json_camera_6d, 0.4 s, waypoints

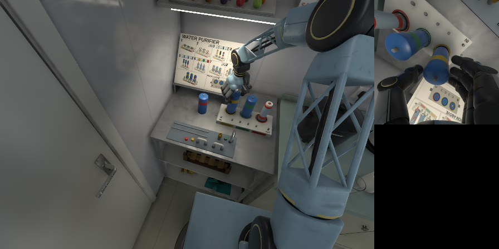R 279 -170 990, 12 47 87, -96 27 -1, 66, tips 0 -45 176, 30 43 178, 0 44 178, -30 43 178. Base. Camera 1674, 0 -59 -81
{"arm": {"position": [0.279, -0.170, 0.990], "rotation": [0.240, 0.841, -0.485, -0.963, 0.269, -0.011], "gripper": 0.066, "thumb": [0.000, -0.045, 0.176], "index": [0.030, 0.043, 0.178], "middle": [0.000, 0.044, 0.178], "ring": [-0.030, 0.043, 0.178]}, "base": [0.000, 0.000, 0.000]}

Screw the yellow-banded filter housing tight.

{"arm": {"position": [0.280, -0.173, 0.989], "rotation": [0.702, 0.582, -0.411, -0.709, 0.626, -0.323], "gripper": 0.065, "thumb": [0.000, -0.045, 0.176], "index": [0.030, 0.043, 0.178], "middle": [0.000, 0.043, 0.178], "ring": [-0.030, 0.042, 0.178]}, "base": [0.000, 0.000, 0.000]}
